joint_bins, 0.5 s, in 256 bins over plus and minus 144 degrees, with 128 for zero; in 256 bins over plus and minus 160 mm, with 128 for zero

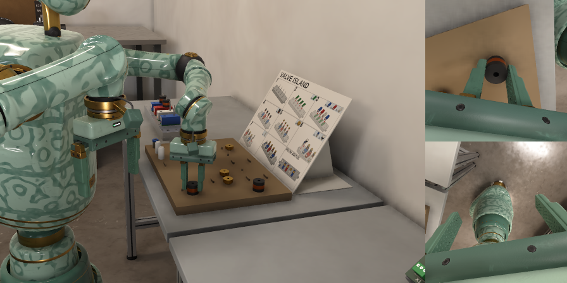R joints 142 86 -110 138 -117 128 -141, 311 -341 182, 0 0 -100, -50 -86 0, 110. L joints 97 9 -98 96 116 -98 19, 431 -24 23, 0 -1 -100, -99 15 0, 30. Torso joints 287. Base. Camera 531 -1057 520, -5 94 -34, 100 6 3

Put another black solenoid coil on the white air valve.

128 128 128 128 128 128 128 255 129 128 128 129 130 127 128 0 128 128 128 128
